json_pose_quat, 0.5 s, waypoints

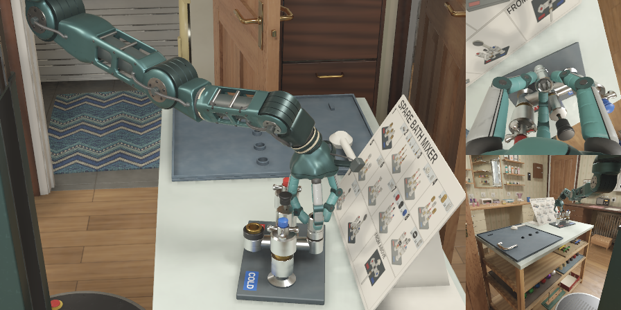R 635 -367 114, 7 -19 -98, -86 -50 4, 29, tips 0 -22 153, 20 12 153, -20 11 153. Base. Camera 468 -1632 956, 0 88 -48, 100 -1 -1
{"arm": {"position": [0.635, -0.367, 0.114], "rotation": [0.067, 0.864, -0.493, 0.079], "gripper": 0.029, "thumb": [0.000, -0.022, 0.153], "index": [0.020, 0.012, 0.153], "middle": [-0.020, 0.011, 0.153]}, "base": [0.000, 0.000, 0.000]}

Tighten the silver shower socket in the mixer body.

{"arm": {"position": [0.634, -0.367, 0.114], "rotation": [0.041, 0.692, -0.714, 0.096], "gripper": 0.011, "thumb": [0.000, -0.009, 0.147], "index": [0.006, 0.004, 0.146], "middle": [-0.006, 0.003, 0.145]}}
